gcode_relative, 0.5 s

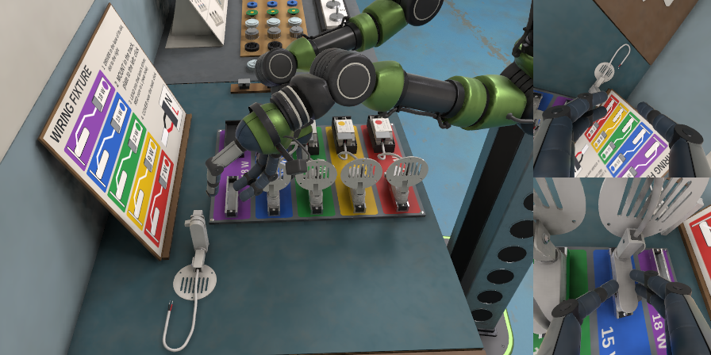R 442 158 51, 23 60 -77, 93 8 35, 16, tips 0 -13 141, 12 19 147, -12 22 147. L 482 391 250, 51 20 -84, 62 59 52, 40, tips 0 29 145, 12 -28 146, -12 -28 146. Base. Camera 339 898 764, 12 -72 -69, -99 -14 -3

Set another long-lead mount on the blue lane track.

T1 G91 G1 X-0.7 Y-0.3 Z-4.6 A0.0 B0.0 C0.0 S0.8
T2 G91 G1 X-0.7 Y-0.4 Z0.5 A0.0 B0.0 C0.0 S39.9
